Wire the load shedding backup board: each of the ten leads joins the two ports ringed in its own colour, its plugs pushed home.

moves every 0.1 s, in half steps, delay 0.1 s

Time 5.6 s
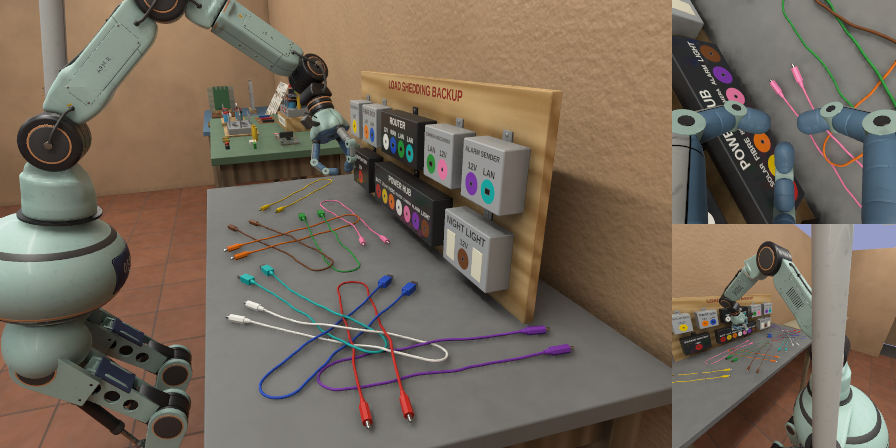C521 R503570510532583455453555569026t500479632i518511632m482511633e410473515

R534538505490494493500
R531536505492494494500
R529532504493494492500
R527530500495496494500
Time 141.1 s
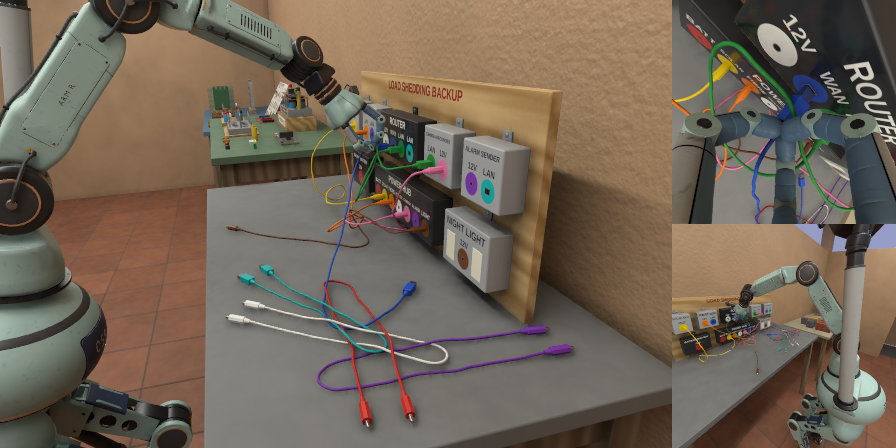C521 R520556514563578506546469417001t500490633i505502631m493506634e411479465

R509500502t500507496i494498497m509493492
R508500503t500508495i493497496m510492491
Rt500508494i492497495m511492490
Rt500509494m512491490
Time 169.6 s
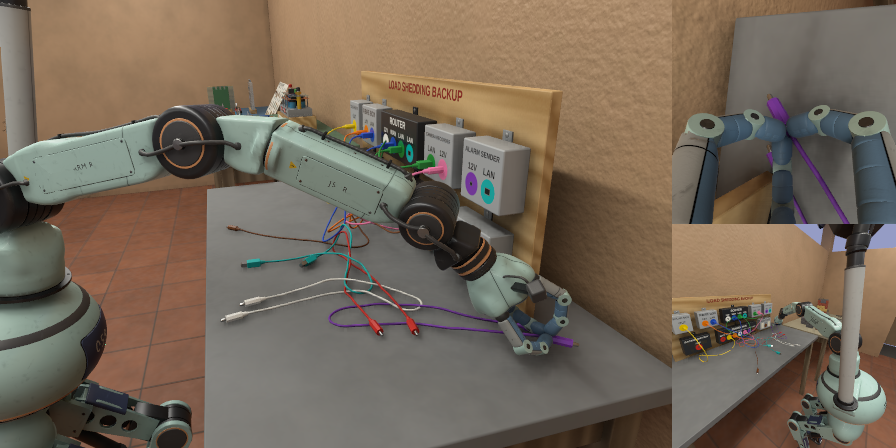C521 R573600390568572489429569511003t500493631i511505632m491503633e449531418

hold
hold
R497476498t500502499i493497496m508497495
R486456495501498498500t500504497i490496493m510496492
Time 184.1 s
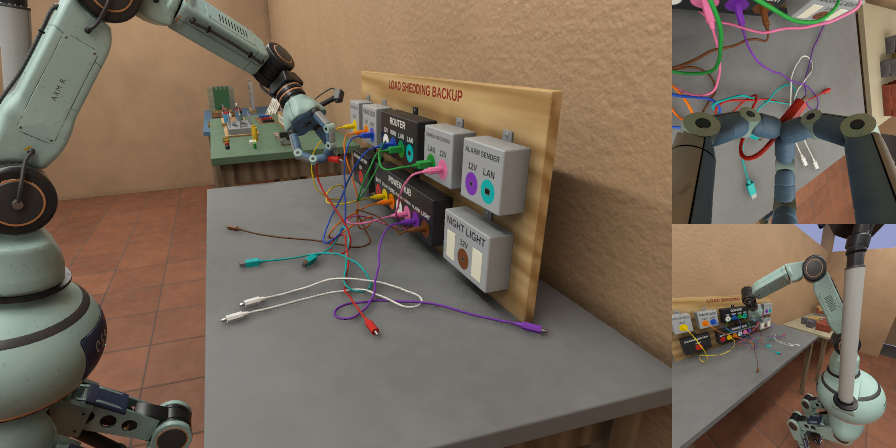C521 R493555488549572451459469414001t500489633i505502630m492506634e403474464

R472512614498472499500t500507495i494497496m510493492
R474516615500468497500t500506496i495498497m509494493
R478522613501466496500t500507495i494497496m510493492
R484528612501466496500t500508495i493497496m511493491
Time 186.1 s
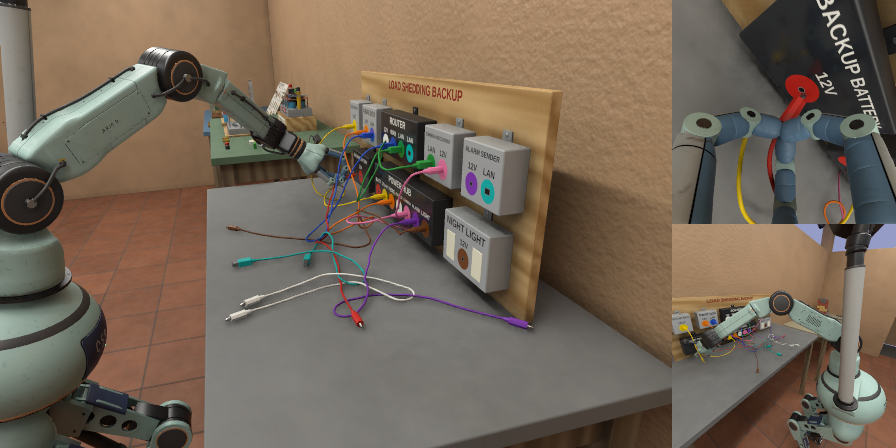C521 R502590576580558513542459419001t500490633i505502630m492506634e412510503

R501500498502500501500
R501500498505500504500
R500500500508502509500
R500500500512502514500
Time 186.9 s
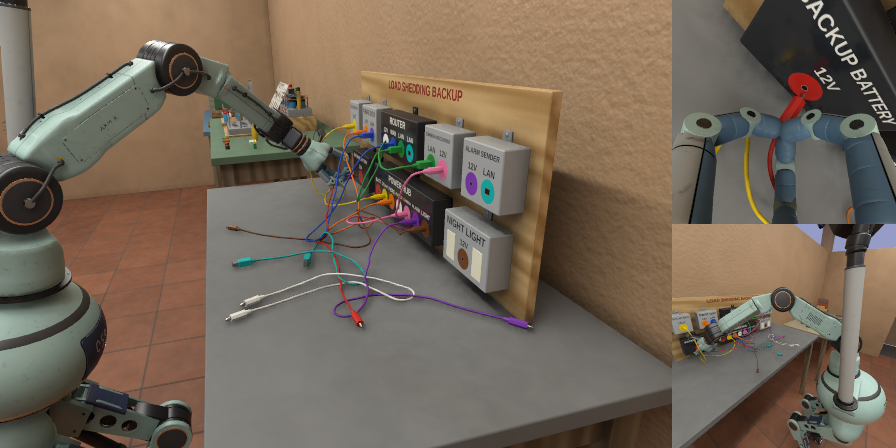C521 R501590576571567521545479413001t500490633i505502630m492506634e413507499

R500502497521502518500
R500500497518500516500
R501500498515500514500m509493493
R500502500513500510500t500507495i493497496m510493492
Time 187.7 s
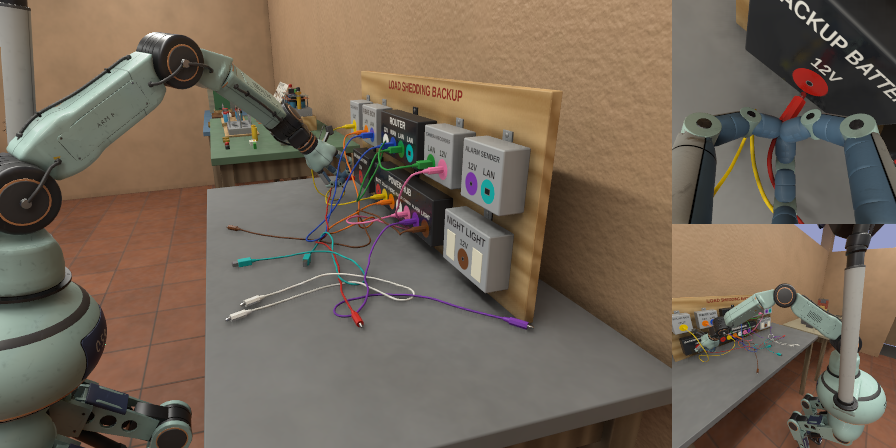C521 R501591576560573534545505411001t500490633i505502630m492506634e416503494

hold
hold
hold
R506498502502500497500
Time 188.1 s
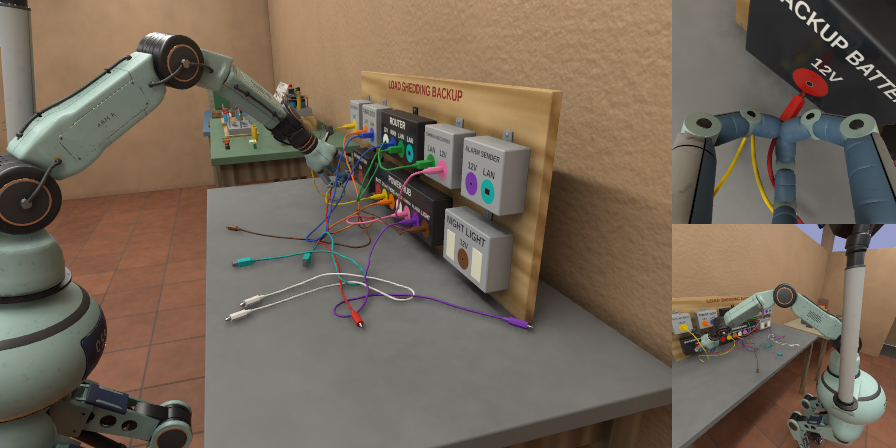C521 R501591576560573534545505411001t500490633i505502631m493506634e416504494

R509498504503500492500
R509500504
R509500504
R512500504
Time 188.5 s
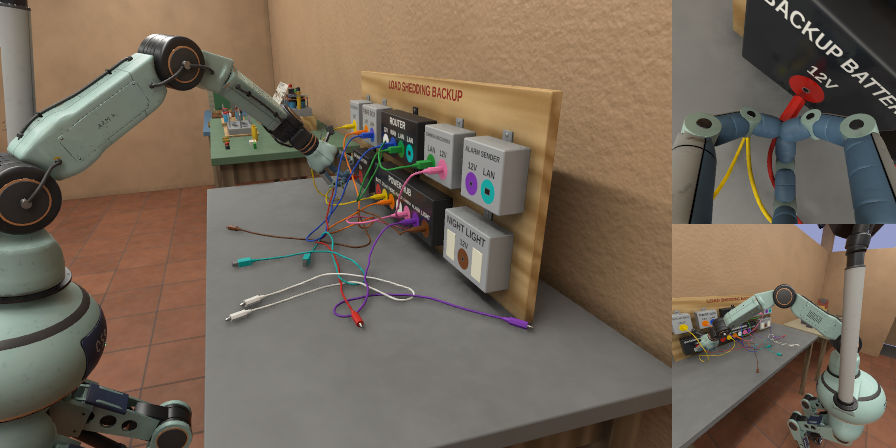C521 R503591576562570535545505411001t500490633i505502631m493506634e416504494

R512500504
R513500502t500507495i494497496m509493492
R515500504i493497496m510493491
R516500505t500508494i492496495m512492490
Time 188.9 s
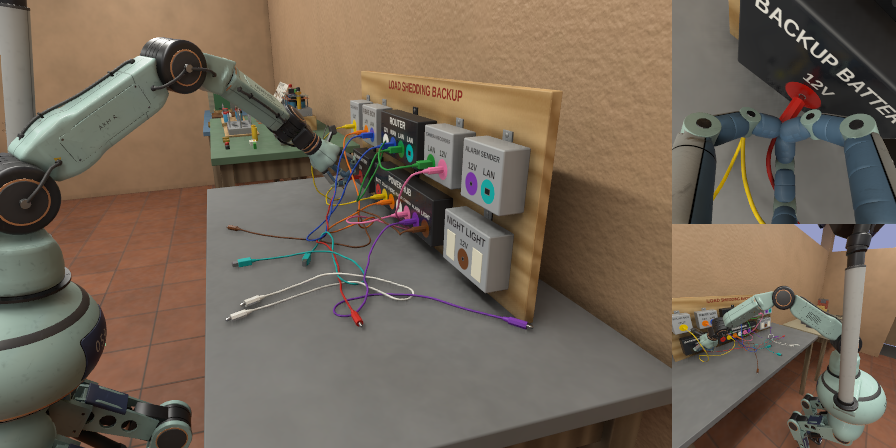C521 R505591577562570535545505411001t500489633i504502630m492506634e417506495

R518500503t500509494
R520500503
R522500504
hold
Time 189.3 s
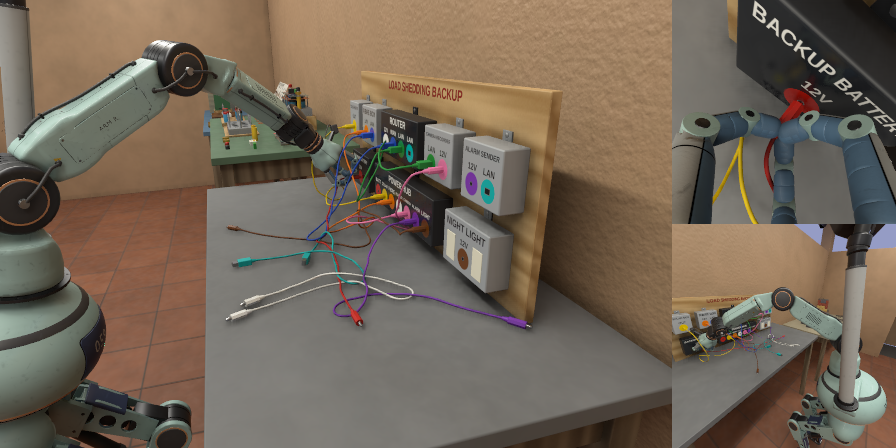C521 R506590578562570535545505411001t500489633i503502630m491506635e418507495

hold
hold
hold
R508504499t500508495i494497496m513492490
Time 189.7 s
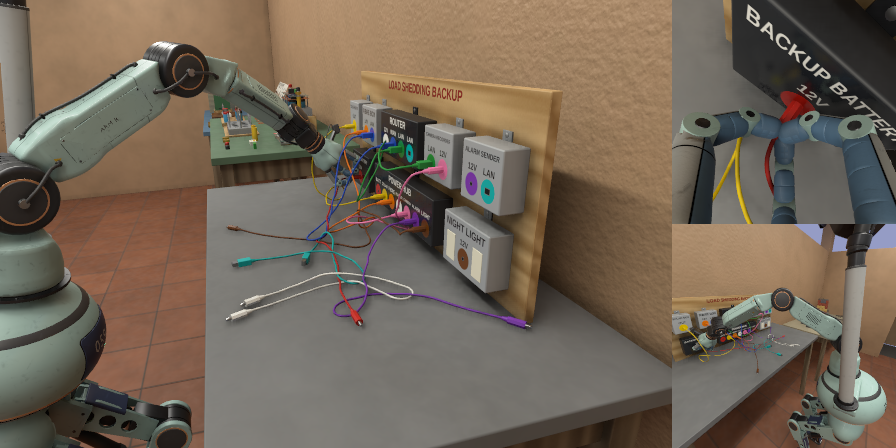C521 R507590578562570535545505411001t500489633i503502630m490506635e418508495

R501504498t500503497i501500498m507496493
R500504497t500494500i510506502m497501497
R497502498t500490500i515509503m491504498
R490496497t500489501i513508503m489505499
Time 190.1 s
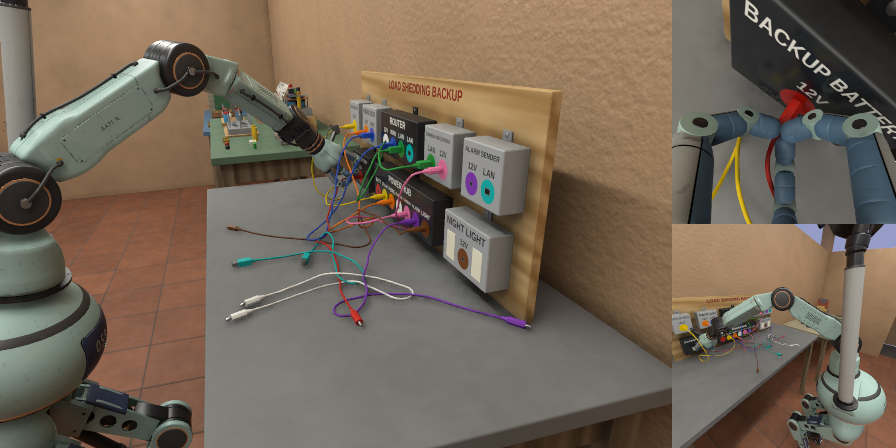C521 R507591577562570535545505411006t500486632i508504630m490506632e418507495

R481492496t500494501m492504501
R472486491t500498500m495503500
R463480490m497502501
R457474488
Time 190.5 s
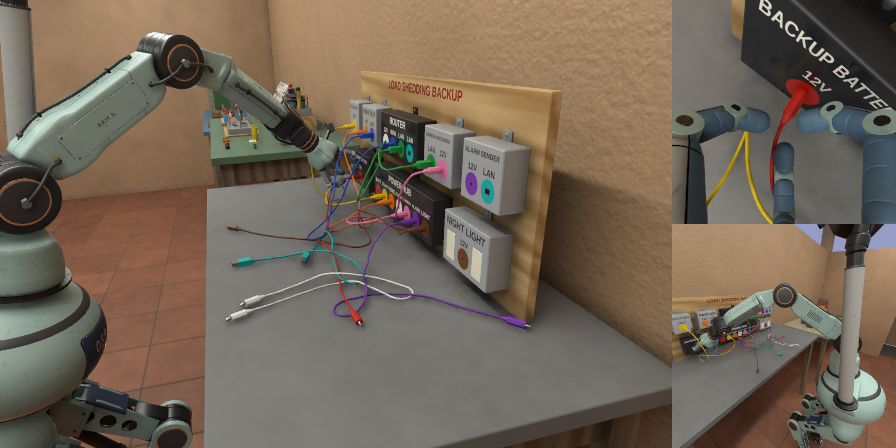C521 R501588576562570535545505411027t500478633i518511633m481512632e415501493

R455468487500500500500m498500501
R464458488501500498500m500499500
R475450486503502500500m501499500
R481444468508512503500m502499500
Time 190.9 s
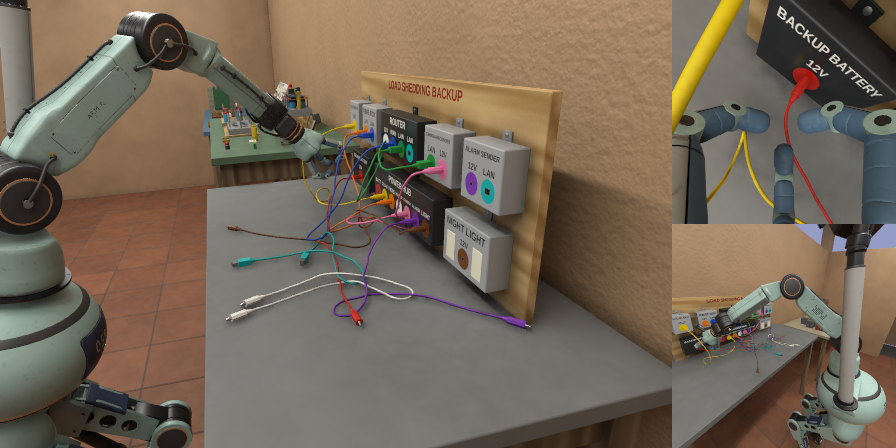C521 R493580574563569536545505411028t500478633i518511633m480512633e411494490

R478442449513526510500
R477452430518536513500
R479462417518544516500
R484472408518548516500
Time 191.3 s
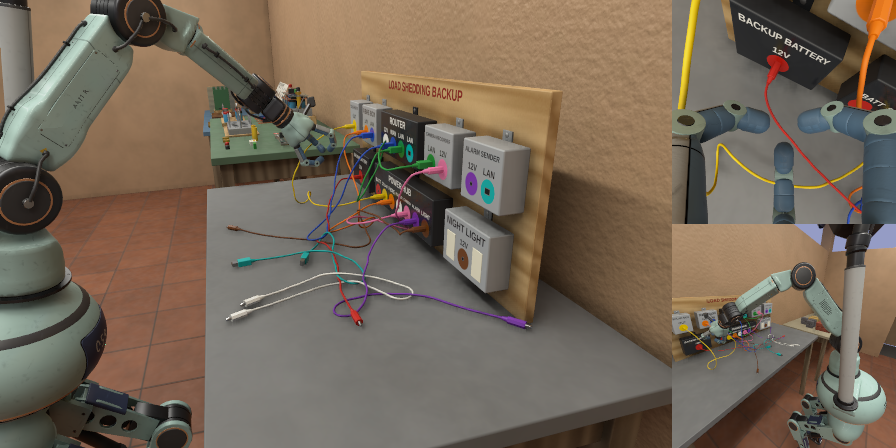C521 R489569561565570530525518405027t500478633i519511633m481511633e405483481

R488478402519550514500
R493482392520552513500
R496484388519552512500
R502488380520550510500
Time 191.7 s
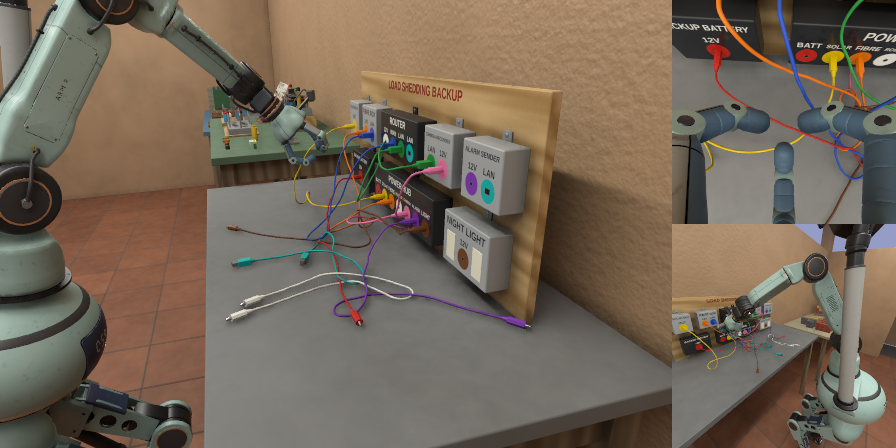C521 R486564539567573516486534407027t500478633i519511633m481511633e399474470

R509490377520550507500
R516494375520548507500
R520498376521546506500
R526500378521546506500
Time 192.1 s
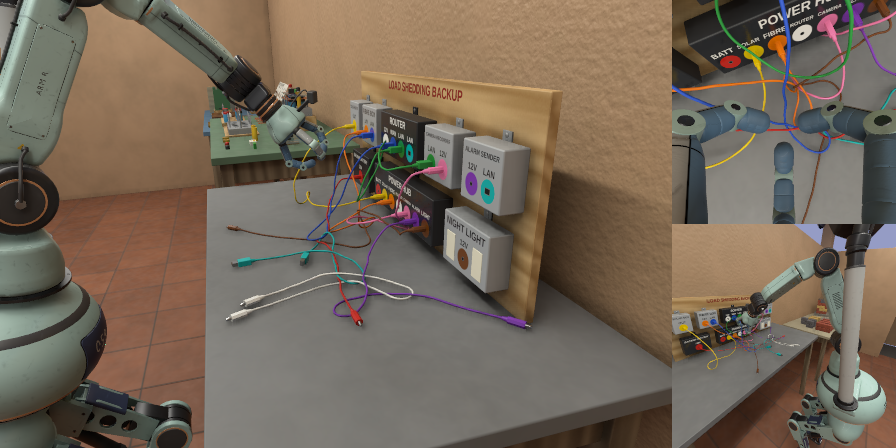C521 R489562511566575504453546424027t500478633i519511633m481511633e394468458

R532500379519546504500
R540500380520546503500
R546502382522546501500
R552502384523544500500
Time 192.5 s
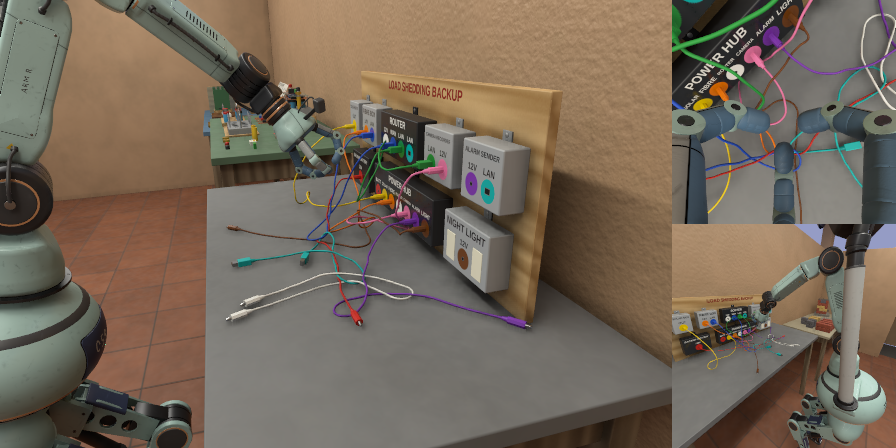C521 R496562484564577495431555453027t500478633i519511633m481511633e392466451

R556502387523544500500
R560506390521544498500
R563512395520544497500
R570522400518546496500
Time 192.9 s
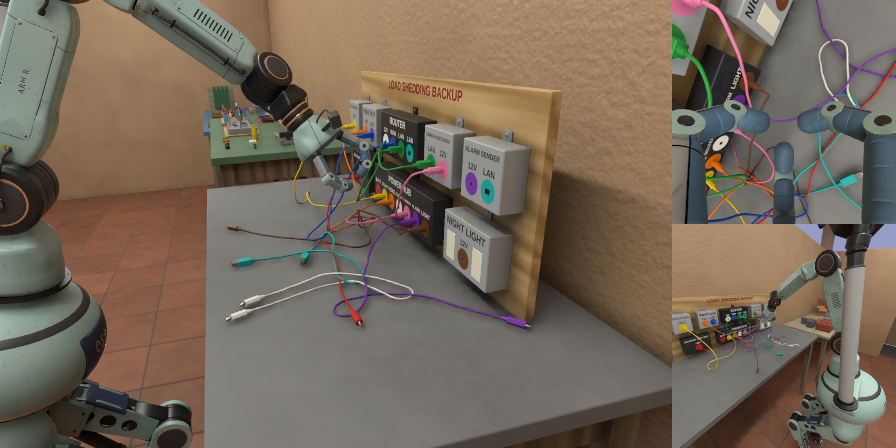C521 R508563459561578487421560488027t500478633i519511633m481511633e397467448

R572536409518546496500
R574556421517544498500
R575572433513542500500
R568582449509540502500
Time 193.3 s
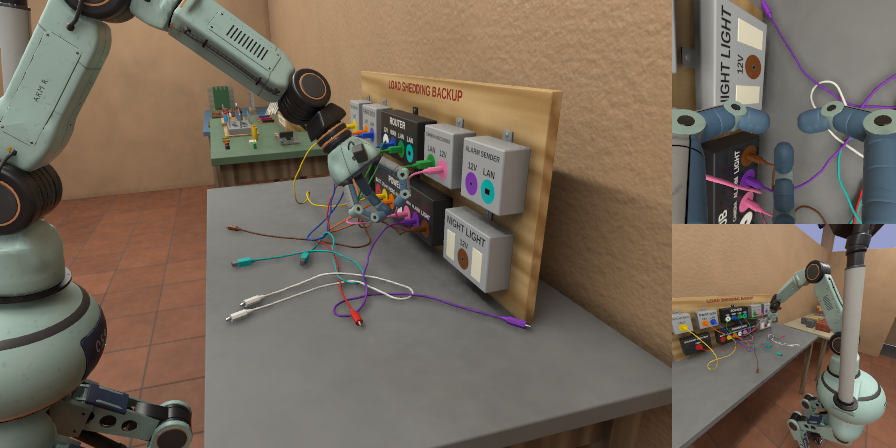C521 R526575438556580476425560527027t500478633i519511633m481511633e417479446

R557584463506534502500
R544578475504524501500
R535568483502516501500
R528554486502510501500
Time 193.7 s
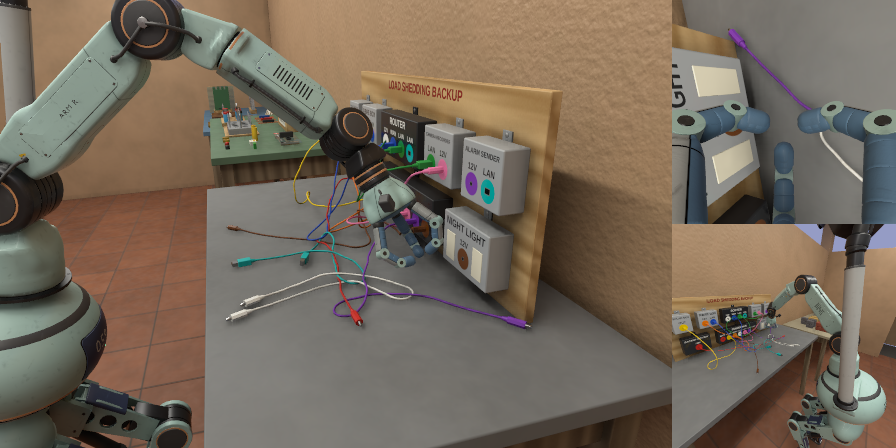C521 R536592431548582469431557544027t500478633i519511633m481511633e432493446

R521540488500506500500
R510520493
R503506500
hold
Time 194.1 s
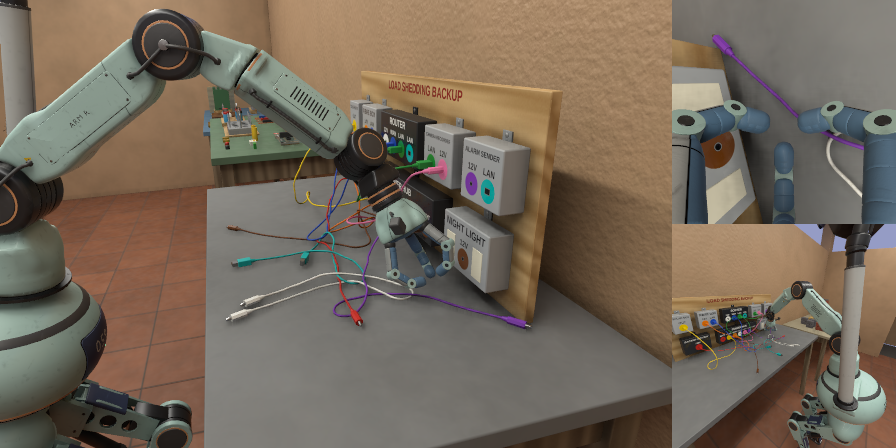C521 R538597429547582468432557546027t500478633i519511633m481511633e435498445

hold
R513512492
R525526486500498500500
R525534486
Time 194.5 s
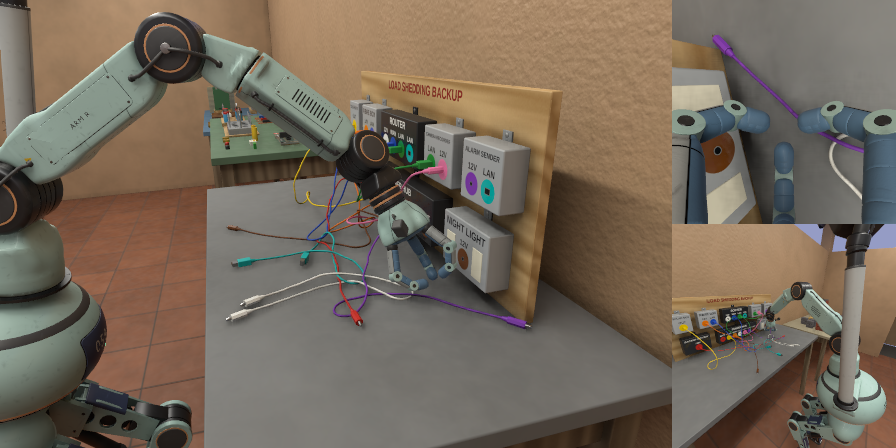C521 R540599428547582468432557546027t500478633i519511633m481511633e436499445

R517532490
R510526493
R505516496
R501508498
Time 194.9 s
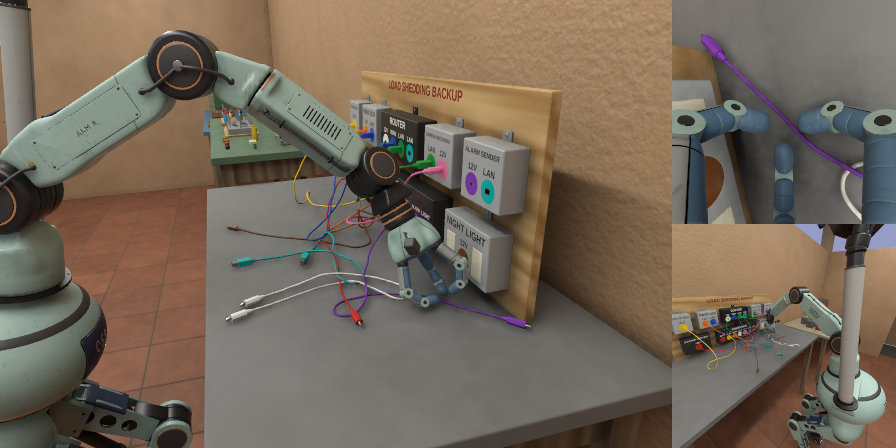C521 R544606426548582468432557545027t500478633i519511633m481511633e440505444

R501502498
hold
R500500500
Rt500505500i496497500m505497500
R500502500
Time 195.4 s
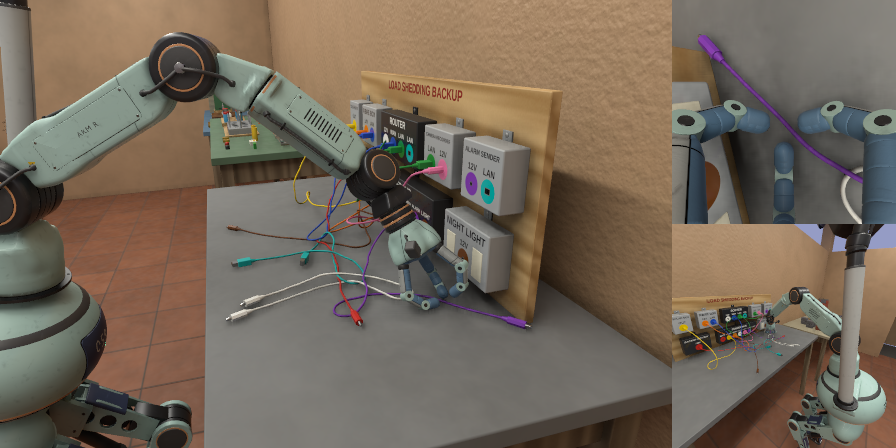C521 R544606426548582468432557545027t500478633i518511633m482511633e441506444

R500504500i496498500m505497500
R500504500t500504500i495498500m505497500
R500504500i495498500m505498500
Rt500504500i495498500m505498500
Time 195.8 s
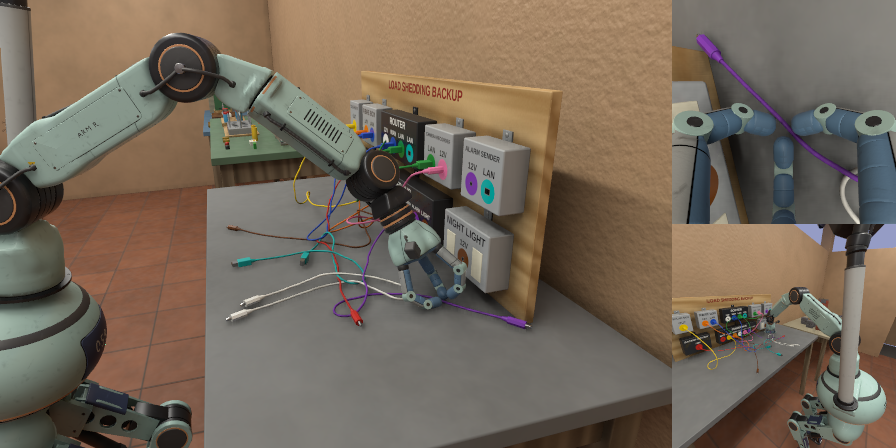C521 R544607426548582468432557545014t500484633i513507633m488507633e441506444

Rt500504500i495498500m505498500
Rt500504500i495498500m505497500
Rt500505500i495498500m505497500
Rt500505500i495498500m505497500
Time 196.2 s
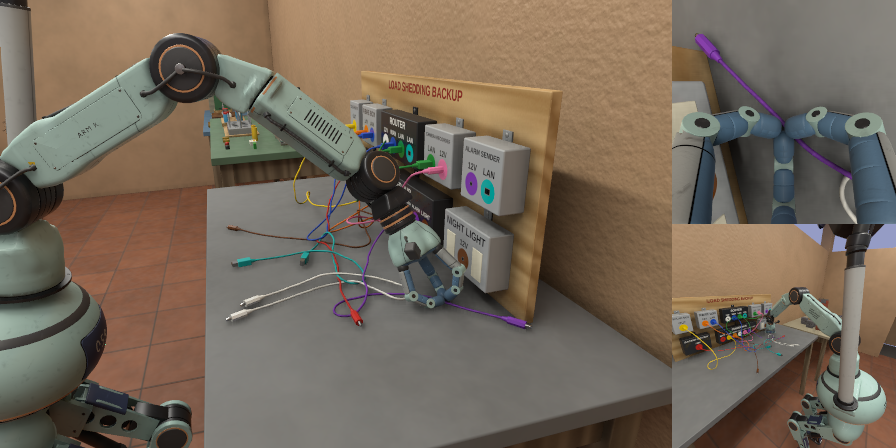C521 R544607426548582468432557545002t500489633i508504633m493504633e441507444

Rt500505500i495498500m506497499
Rt500506499i494497498m507497498
Rt500506499i493497498m504498498
Rt500507498i497499497
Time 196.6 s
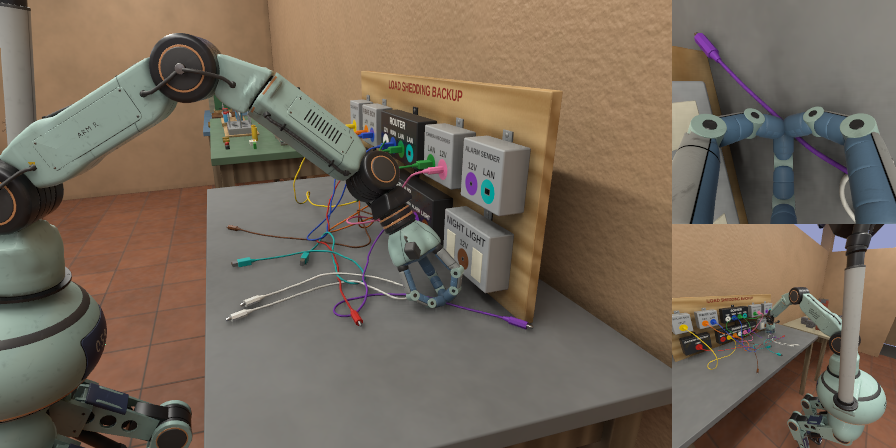C521 R544607426548582468432557545000t500493635i507503636m494503636e441506444

R500502497t500503497i495498496m506497496
R497496488t500506495i492496493m509495493
R491490476t500507495i490495493m511494492
R484488461
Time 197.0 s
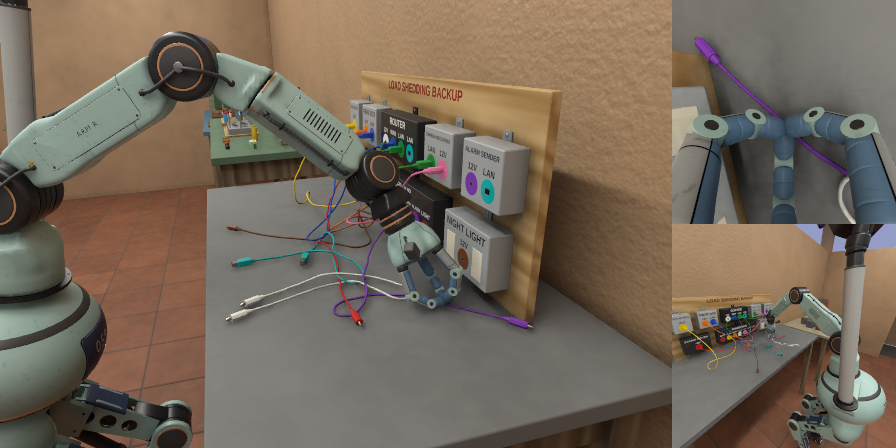C521 R543606424548582468432557545000t500493634i508504635m494503636e441506444

R478492449i490495493
R474498441
R472498434
R470500430
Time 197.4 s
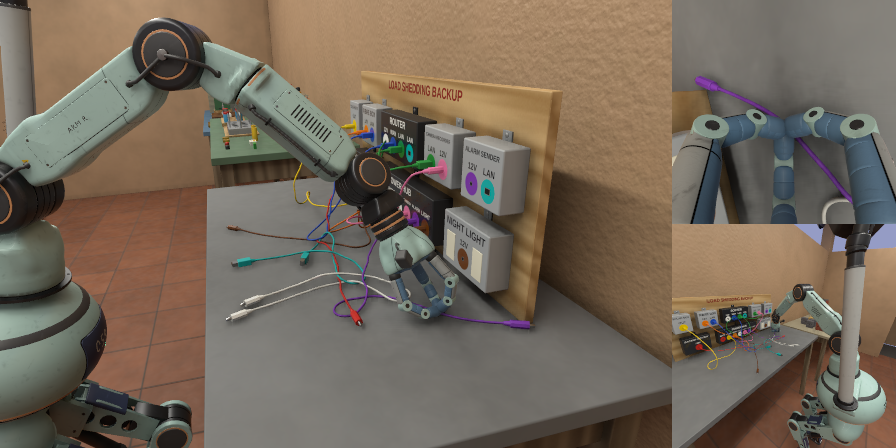C521 R538605413548582468432557545000t500494634i507504635m494503636e438501439

R471500431
R471500431
R471500431
R473500435
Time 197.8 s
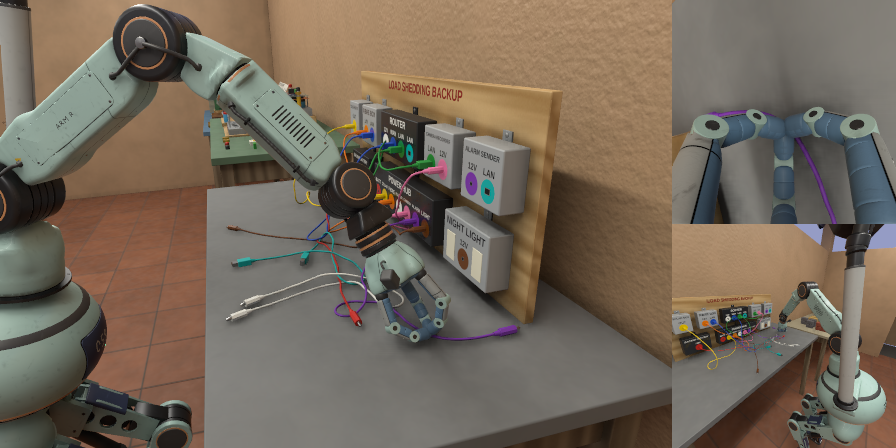C521 R531605397548582468432557545000t500494634i507504635m494503636e436498432

R475500439
R479500447
R482500457
R485500466
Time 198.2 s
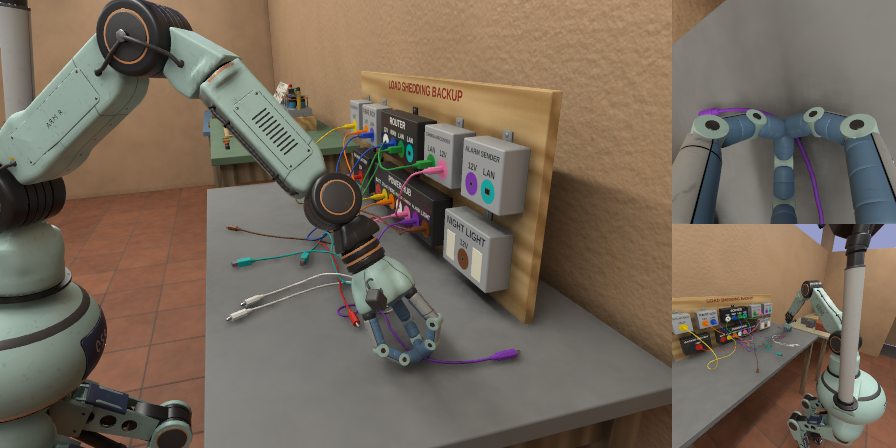C521 R526605385548582468432557545000t500494634i507504635m494503636e433496426

R489500474
R495498486
R499500494
hold
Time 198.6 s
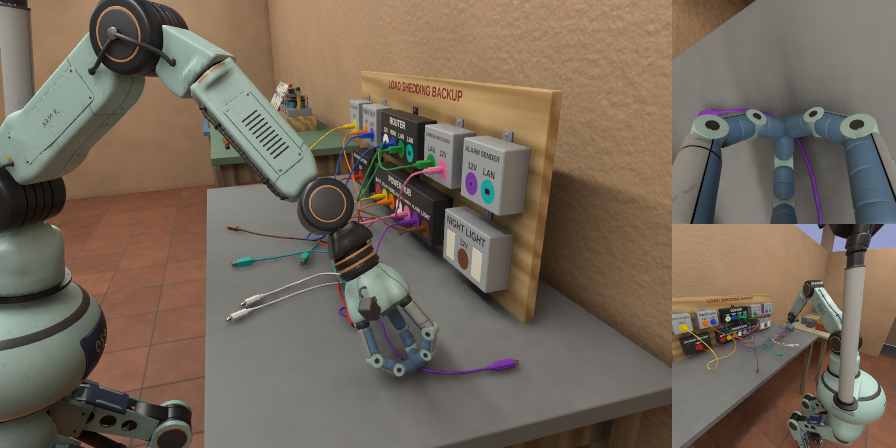C521 R524604380548582468432557545000t500494634i507504635m494503636e432495423

R500500500
hold
hold
hold
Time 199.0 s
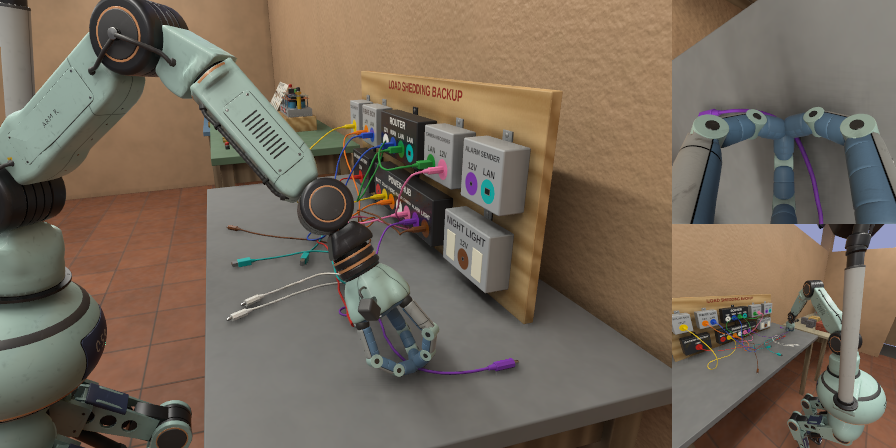C521 R524604380548582468432557546000t500494634i507504635m494503636e433495423

hold
hold
hold
hold
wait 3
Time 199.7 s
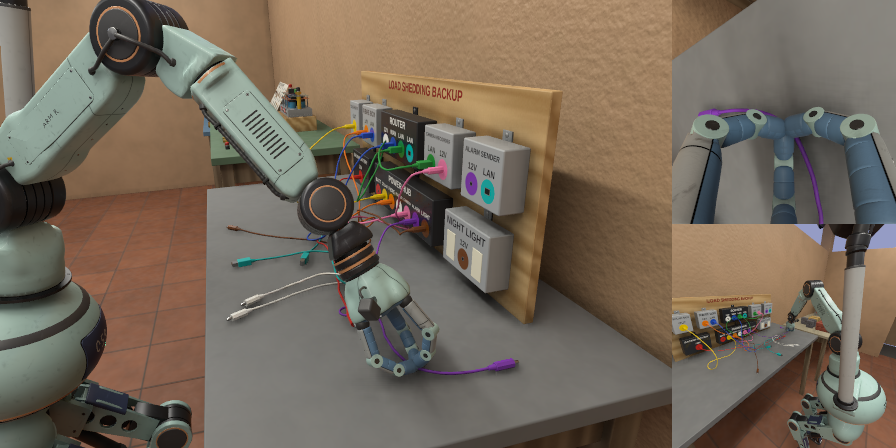C521 R524604380548582468432557546000t500494634i507504635m494503636e433495423

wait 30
Rt500503496i493496494m508496493
Rt500495498i501501496m498501496
Rt500487499i509506497m490506497
Rt500486501i511507499m488507498
Rt500490500i510506500m489507500
Rm494503500
